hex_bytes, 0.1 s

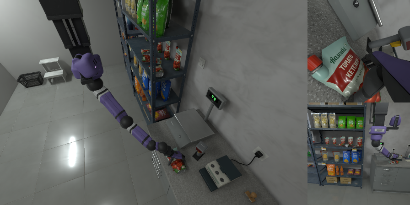R 175 1083 406, 8 93 -36, 94 6 35, 93, tips 15 -16 120, 21 108 117, 4 109 121, -13 107 119, -28 104 96. Base. Camera 1101, 0 71 70, 100 0 0

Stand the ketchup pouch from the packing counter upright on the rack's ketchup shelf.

80080080080080080000080281B8128017DB8088007E07FD8007CE8018017E2813800800800
